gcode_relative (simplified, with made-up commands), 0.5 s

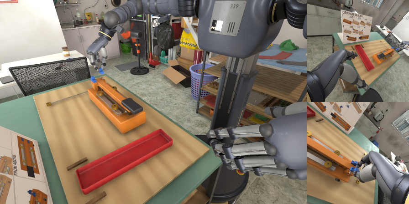R 505 -367 165, 0 0 -100, 100 -1 0, 0, tips 15 36 124, 16 58 125, 6 44 66, -10 40 58, -21 40 53. L 516 298 255, -36 -74 -57, -93 31 18, 96, tips 15 12 123, 21 -106 124, 4 -106 125, -13 -107 122, -28 -104 102. Base. Camera 766 371 441, -51 -67 -54, -78 63 -3

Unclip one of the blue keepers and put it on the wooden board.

T1 G91 G1 X-0.3 Y-0.7 Z11.9 A0.0 B0.0 C0.0 S0.0
T1 M100 (middle) 0.1 1.1 -2.2
T1 M100 (ring) -0.6 2.4 -1.2
T1 M100 (little) -0.2 0.5 -1.2
